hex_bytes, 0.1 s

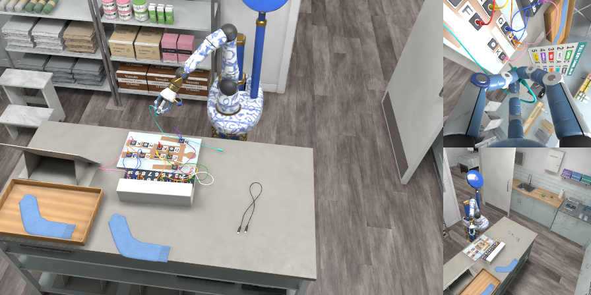R -327 1555 1564, -55 69 -47, -74 -67 -11, 1, tips 0 -6 142, 9 1 144, -10 0 144. Base. Camera 1796, 1 76 65, 100 -1 0

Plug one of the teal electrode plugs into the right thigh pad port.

7F180A8AD7FE7A5751E1C800800800800800800800800800800800800
